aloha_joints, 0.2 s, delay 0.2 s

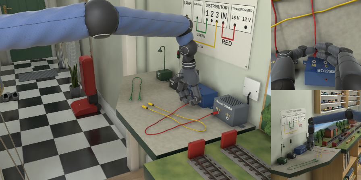R joints 99 15 -114 55 -73 17 28, 1028 -144 30, 8 1 -100, -24 97 -1, 1, tips 0 -13 159, 15 8 160, -15 12 161. Torso joints 706. Base. Camera 560 -1211 577, 18 91 -38, 98 -21 -2
[1.733, 0.259, -1.992, 0.967, -1.267, 0.290, 0.491, 0.00, 0.000, -0.013, 0.159, 0.015, 0.008, 0.160, -0.015, 0.012, 0.161, 0.706, 0.000, 0.000, 0.000]

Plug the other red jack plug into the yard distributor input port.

[1.721, 0.214, -2.010, 0.875, -1.276, 0.322, 0.447, 0.00, 0.000, -0.002, 0.152, 0.015, 0.002, 0.156, -0.015, 0.000, 0.155, 0.706, 0.000, 0.000, 0.000]
